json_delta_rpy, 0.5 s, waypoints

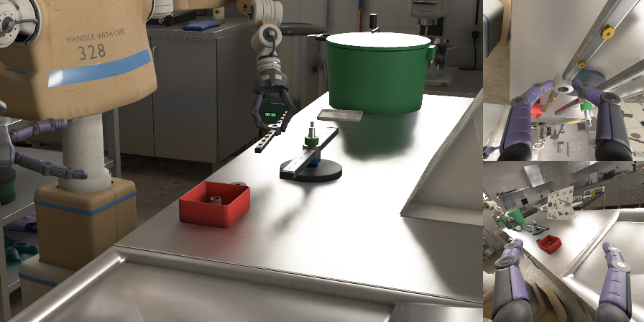R 371 -461 223, 56 82 -14, 75 -57 -34, 126, tips 0 -74 146, 0 74 147. L 356 318 82, 31 -38 -87, 78 63 0, 25, tips 0 20 145, 0 -21 146. Base. Camera 1250 -1435 585, -47 83 -29, 87 49 0

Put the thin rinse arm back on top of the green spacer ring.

{"right": {"position": {"x": -0.1, "y": -0.5, "z": 0.0}}, "left": {"position": {"x": 88.0, "y": -41.8, "z": 66.4}, "rotation": {"roll": 0.0, "pitch": 0.0, "yaw": -1.7}, "grip": 0.08, "thumb": {"thumb_x": 0.0, "thumb_y": -21.8, "thumb_z": -9.3}, "index": {"index_x": 0.0, "index_y": 31.7, "index_z": -14.7}}, "base": {"forward": 0.0, "left": -0.1, "turn_left": 0.0}}
